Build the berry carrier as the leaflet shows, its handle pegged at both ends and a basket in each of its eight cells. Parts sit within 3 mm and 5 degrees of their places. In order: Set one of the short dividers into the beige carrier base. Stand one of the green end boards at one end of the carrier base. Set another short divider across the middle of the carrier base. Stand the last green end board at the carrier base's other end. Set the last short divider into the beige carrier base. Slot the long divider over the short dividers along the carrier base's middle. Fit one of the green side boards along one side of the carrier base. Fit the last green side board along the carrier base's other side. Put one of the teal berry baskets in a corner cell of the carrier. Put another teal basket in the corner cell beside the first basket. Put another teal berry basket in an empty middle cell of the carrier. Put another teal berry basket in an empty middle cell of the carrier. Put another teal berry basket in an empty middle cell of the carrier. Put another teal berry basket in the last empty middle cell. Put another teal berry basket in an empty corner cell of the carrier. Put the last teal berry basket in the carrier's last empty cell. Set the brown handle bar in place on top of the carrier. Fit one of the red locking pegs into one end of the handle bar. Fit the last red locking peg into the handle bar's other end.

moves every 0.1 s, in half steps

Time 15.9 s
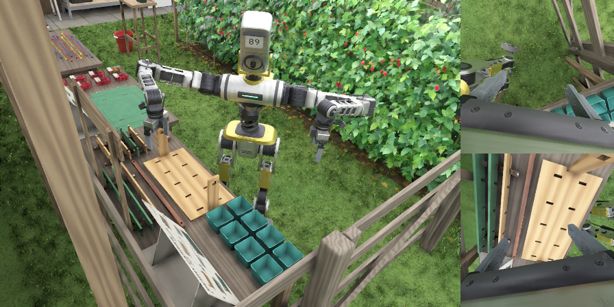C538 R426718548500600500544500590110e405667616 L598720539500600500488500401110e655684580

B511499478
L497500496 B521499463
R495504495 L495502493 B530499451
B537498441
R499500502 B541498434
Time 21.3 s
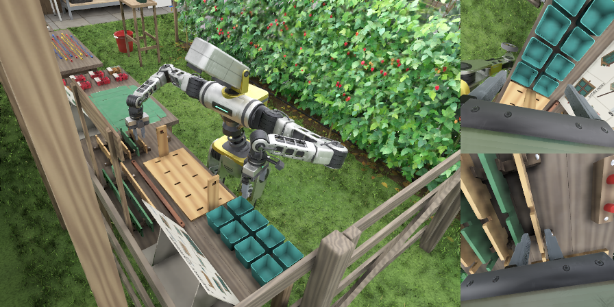C538 R387762613500600500581500559028e420696676 L527720480500600500441500419110e596684487

R500550500e487480494
R500546500e483482489
R500534500e485482490
R501518498e493488496
hold
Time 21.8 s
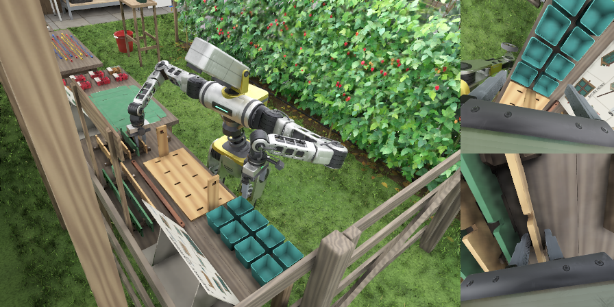C538 R387772613500600500581500559028e416691673 L527720480500600500441500419110e596684487

R500500500
R500500500500500500472
hold
hold
hold
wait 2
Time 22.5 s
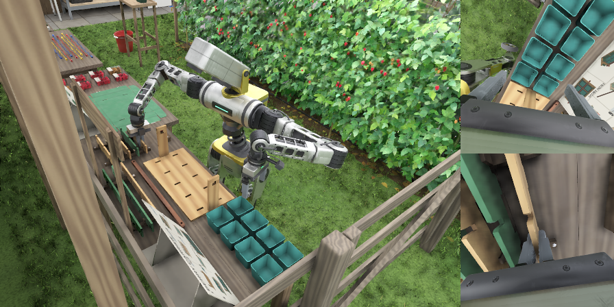C538 R387773612500600500581500559007e416691673 L527720480500600500441500419110e596684487

R500480500
R500460500
R498452496
R498450490
R504440473500500500500
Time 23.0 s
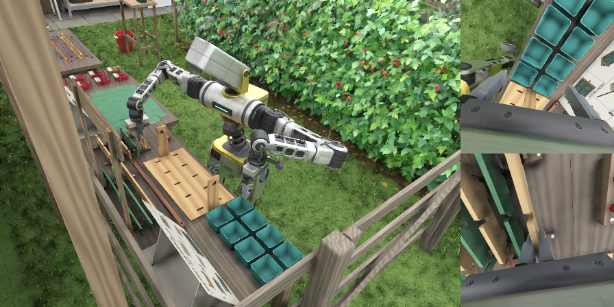C538 R387763611500600500581500559007e418692675 L527720480500600500441500419110e596684487

R517430454500498500500
R535434438500486500500
R553444429500474500500
R561456428500466500500
R564466431498464499500
